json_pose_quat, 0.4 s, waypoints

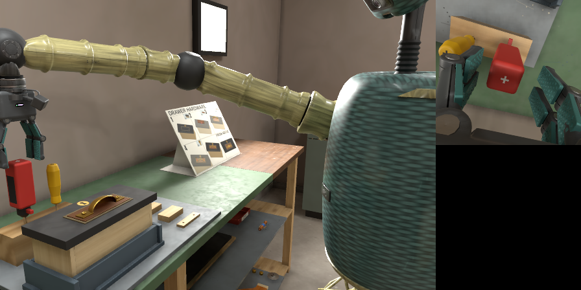R 911 53 1051, 2 1 -100, 45 89 2, 70. Base. Camera 449 764 1257, 2 -97 -24, -100 -2 1
{"arm": {"position": [0.911, 0.053, 1.051], "rotation": [0.007, 0.231, 0.973, 0.007], "gripper": 0.070}, "base": [0.000, 0.000, 0.000]}

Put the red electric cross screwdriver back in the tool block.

{"arm": {"position": [0.885, 0.044, 1.103], "rotation": [0.095, 0.229, 0.967, 0.059], "gripper": 0.112}}
